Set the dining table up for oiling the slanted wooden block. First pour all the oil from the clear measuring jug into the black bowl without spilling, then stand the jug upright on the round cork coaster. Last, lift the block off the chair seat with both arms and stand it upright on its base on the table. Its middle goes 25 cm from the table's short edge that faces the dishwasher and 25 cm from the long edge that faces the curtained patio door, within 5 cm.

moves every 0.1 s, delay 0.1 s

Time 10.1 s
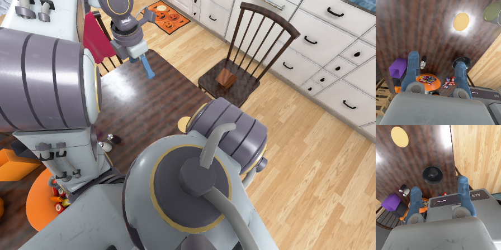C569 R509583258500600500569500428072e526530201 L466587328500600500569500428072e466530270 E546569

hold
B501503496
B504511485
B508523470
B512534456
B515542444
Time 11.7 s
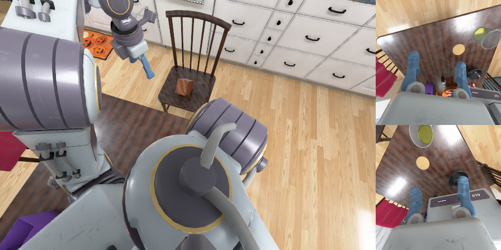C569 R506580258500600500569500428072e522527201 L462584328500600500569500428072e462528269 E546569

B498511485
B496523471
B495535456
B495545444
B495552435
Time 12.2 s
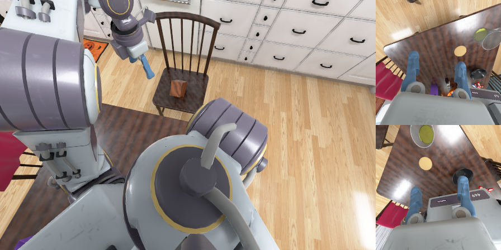C569 R510583260500600500567500426072e527530203 L469588331500600500567500426072e468531272 E546569

B494555430
B494556429
B494554432
B495549437
B496542446
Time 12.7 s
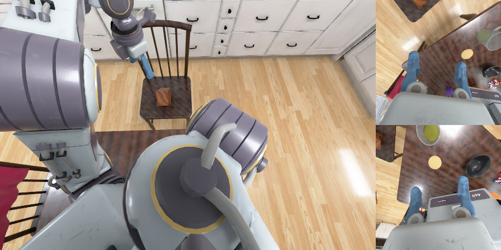C569 R509578260500600500568500426072e527525203 L467583331500600500568500426072e467526271 E546569

B496533457
B497522471
B498511486
hold
hold
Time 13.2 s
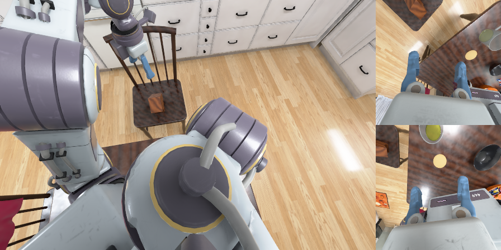C569 R510581259500600500569500427072e526528202 L466585329500600500569500427072e467528271 E546569

hold
hold
hold
E489500
E465500
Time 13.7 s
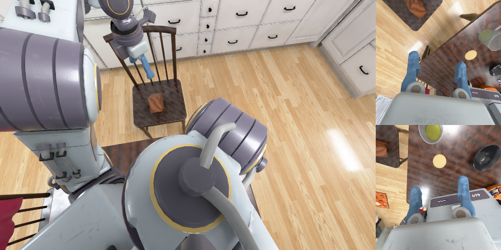C568 R511581260500600500570500428072e528528203 L467585329500600500570500428072e468528271 E546569

E432499
E400499
E376498
E364498
E365498
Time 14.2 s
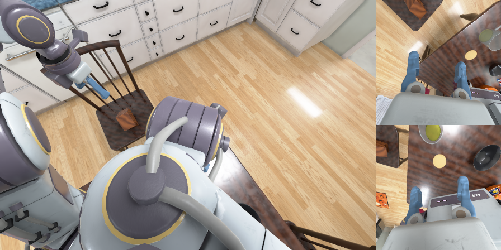C568 R499581260500600500591500459072e535528214 L432585309500600500591500459072e454528255 E520568

E380498
E407499
E443499
hold
hold
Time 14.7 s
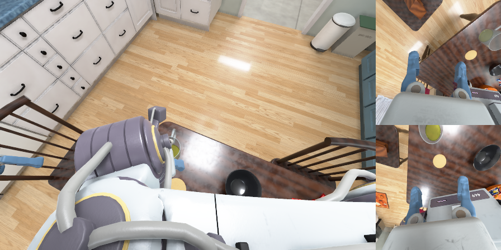C568 R481580254500600500598500518072e537527237 L399584257500600500598500518072e448527225 E489568

hold
hold
hold
hold
R501503503499503502500 L502502501500502499497
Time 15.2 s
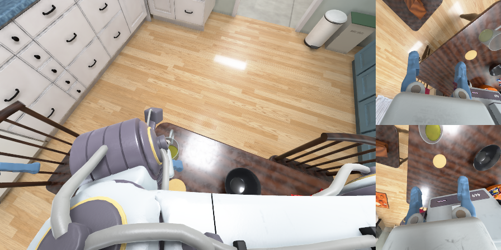C569 R485582253500600500597500523072e542529239 L402586251500600500597500523072e453529222 E488568

R503508506497507506496e517503520 L504505503501505498489
R505515512495513511500 L508509506502509496500e498500500
R507521517492518516493 L511512509503514495484e497499499
R509528523490524521500 L515516511504518493500
R511532528488528524496 L518518513505521492495
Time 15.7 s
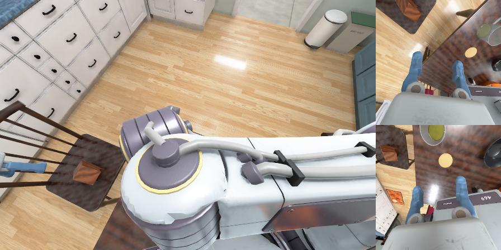C569 R486588258486599494599514506065e550532251 L405589254505600502599495511057e452529222 E488568

R512534530487531526500 L520520513506522491500e495502503
R513535531487532526496 L521519513506523491500e494501502
R513535532486532527500 L522519512507523491500e495502502
R513535532485531526497 L523518512508523492500e496502502
R514535532482528526500 L524517511508523492500e497502503
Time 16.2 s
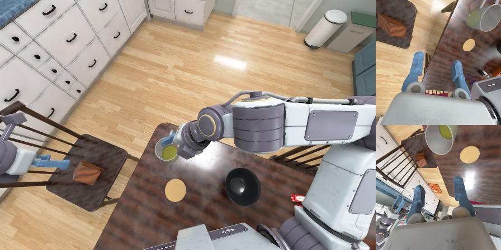C569 R491603271447584491579545458056e576554272 L414598259519598507596483476055e450530224 E488568

R514535531479525526496 L525516510508522492500e496501502
R514535531475522526500 L525515509509522492500
R514535532472519526496 L526515509510522492500e496502503
R515535532470517526500 L527514508510522492500e497502503
R515535533470515527497 L528513508510522493500e496502502
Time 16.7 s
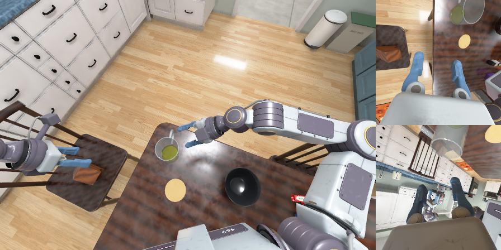C569 R496617285417555490539544419046e598580272 L424605264533594511580478443055e448531225 E488568

R516535533470515527500 L528512507511522493500
R515535532471514526497 L528511506512522493500
R511537529474513523500 L529510505512521493500e496501501
R506539524478511520500 L529509504512521493500e496500500
R497542517485508515500 L530508503513521493500e498501501
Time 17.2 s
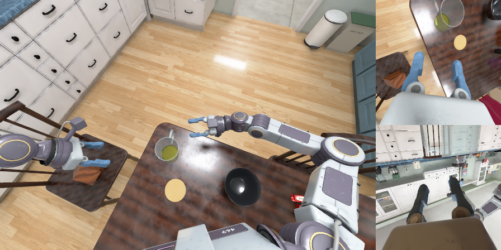C569 R502632298402517493509512401040e603599267 L437610267547587513554483418055e448532227 E488568

R489543511490505510500 L529507503513520494500e500502504
R483541505 L528506502513518494500e499501502
R481537502498501502497 L524505501511516495500e496500499
R484529500500501501500 L518504500509512496500e496500498
R488520500 L512502500506509497500
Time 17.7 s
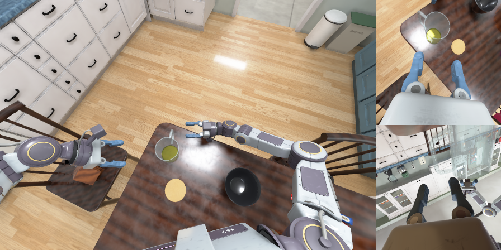C569 R497649302400505497503499400040e594614268 L449613268557581514528496404055e447533227 E488568

R493511500 L507501500
hold
hold
hold
hold
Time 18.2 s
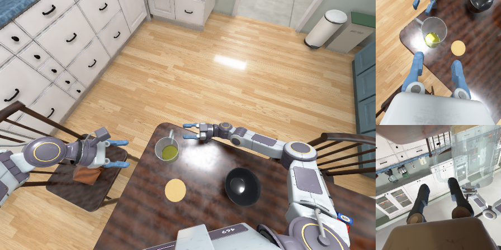C569 R494653302400505498502500400037e591617268 L451613268560579513522500402055e446533227 E488568

hold
hold
R497500500
R493500500
R487500500
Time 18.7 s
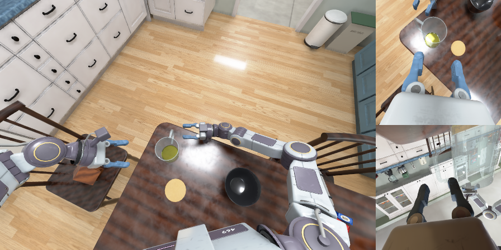C569 R494653302400505498502500400037e590617268 L451613268560579513522500403055e446533227 E488568

R481500500500500500497
R475500500
R471500500
R471500500
R474500500
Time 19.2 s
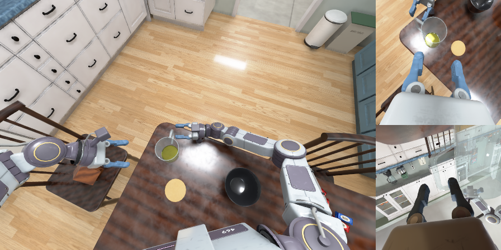C569 R484653302400505498503500400037e584619270 L451613268560579513522500403055e446533227 E488568

R481500500
R487500500
R493500500
hold
hold
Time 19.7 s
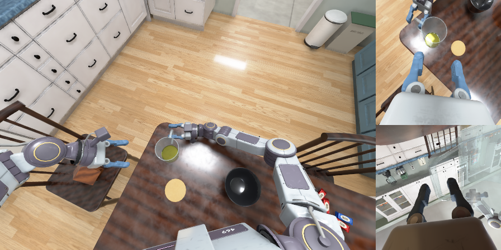C569 R477653301400505498502500400034e578621272 L451613268560579513522500403055e446533227 E488568

R500500500500501500466
hold
hold
hold
hold
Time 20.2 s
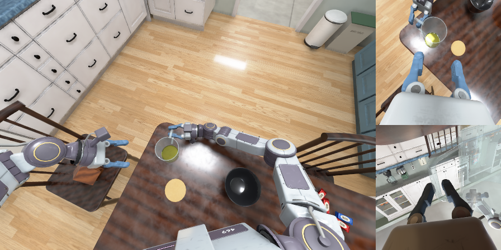C569 R477653301400505499501500400009e578621272 L451613268560579513522500403055e446533227 E488568

hold
hold
hold
hold
hold
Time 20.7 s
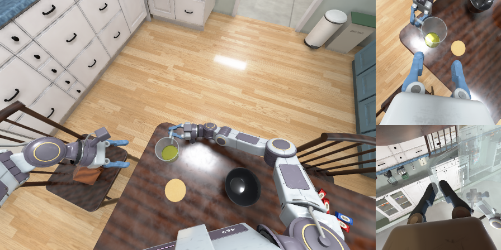C569 R477653301400505498502498400003e578621272 L451613268560579513522500403055e446533227 E488568

R500496500
R500490500
R500479500
R500469500501499500500
R502462498500498500500
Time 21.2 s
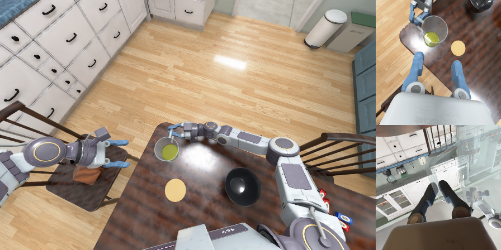C569 R477649301400505499501500400002e579619272 L451613268560579513522500403055e446533227 E488568

R506458496501496501500
R513462492502493501500
R520467488503489502500
R528476483504485503500
R535482480506482504500
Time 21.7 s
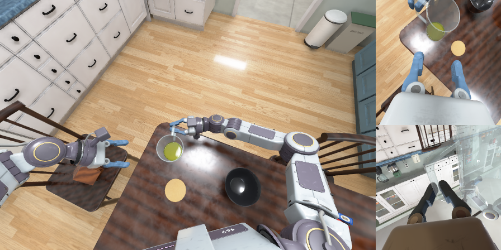C569 R482633298401505490510503401002e587610274 L451613268560579513522500403055e446533227 E488568

R539487477506480504500
R540488477507479504500
R541489476506478504500
R541489477507478504500
R542489477506478504500
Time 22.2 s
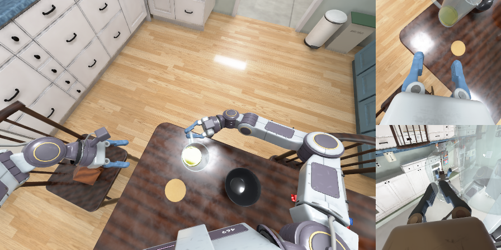C569 R499627289407502462538514408002e596603271 L451613268560579513522500403055e446533227 E488568

R542489477507478505500
R541489477507479505500
R539490478507480505500
R534492481509483507500
R528494484510486509500
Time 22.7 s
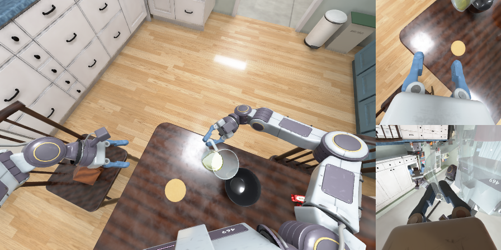C569 R517623279422502437561527426002e601595269 L451613268560579513522500403055e446533227 E488568

R520497488512491512500
R514499491512495514500
R509501493512497514500
R507501495511498513500
R505501496509499510500
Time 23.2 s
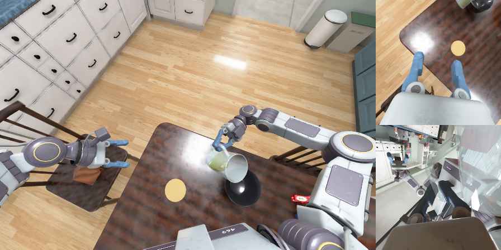C569 R524622275429500429561551439002e604591268 L451613268560579513522500403055e446533227 E488568

R503501497505500506500
R502501498502500503500
hold
hold
hold
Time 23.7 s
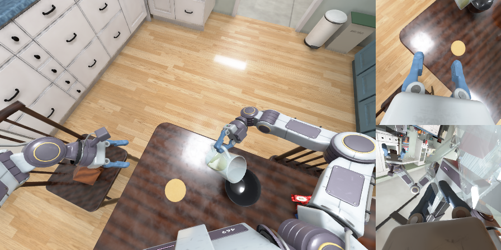C569 R525622274429499429557559443002e604591267 L451613268560579513522500403055e446533227 E488568

R501499499502500502500
R503499498503500504500
R506499496506500507500
R508500494508500510500
R511499491510499514500
